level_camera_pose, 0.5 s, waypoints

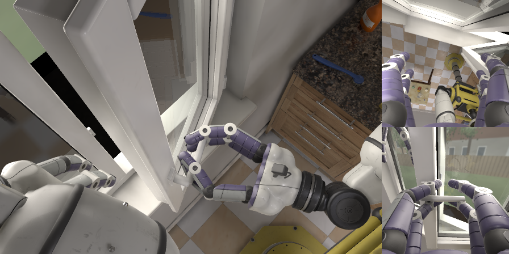R -21 728 225, -94 -1 34, 34 -6 94, 16, tips 29 -20 234, 29 21 235, -29 20 235, -29 -21 234. L -267 646 61, 0 100 0, 51 0 86, 202, tips 29 117 235, 29 -117 234, -29 -117 234, -29 117 234. Camera 2254, -3 93 37, 100 3 0
R495682306406499534534494594016t500500500i500500500m500500500r500500500 L433661265500600500551500586202t500500500i500500500m500500500r500500500

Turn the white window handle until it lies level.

R477680313411500546546488588015t500499500m500506501
